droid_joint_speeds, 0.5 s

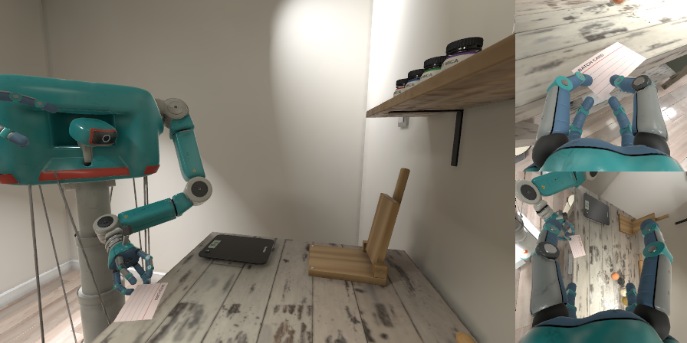R joints 52 33 -23 99 100 -86 49, 437 -62 1271, -15 79 -59, 98 21 4, 126, tips 0 -73 123, 72 0 123, 0 72 123, -72 0 123. L joints 25 14 -89 93 -36 -102 -114, 347 103 909, 85 28 -44, 52 -55 66, 37, tips 0 26 123, 25 0 123, 0 -25 123, -25 0 123. Torso joints 648. Camera 983 69 1273, -84 52 -14, 52 85 0

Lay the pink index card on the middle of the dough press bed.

[0.00, 0.00, 0.00, 0.00, 0.00, 0.00, 0.00, 0.00, 0.000, 0.000, 0.000, 0.000, 0.000, 0.000, 0.000, 0.000, 0.000, 0.000, 0.000, 0.000, 0.02, 0.01, 0.02, -0.06, 0.01, 0.08, 0.04, 0.72, 0.000, -0.003, 0.000, -0.004, 0.000, 0.000, 0.000, 0.004, -0.001, 0.004, 0.000, 0.000, 0.000]
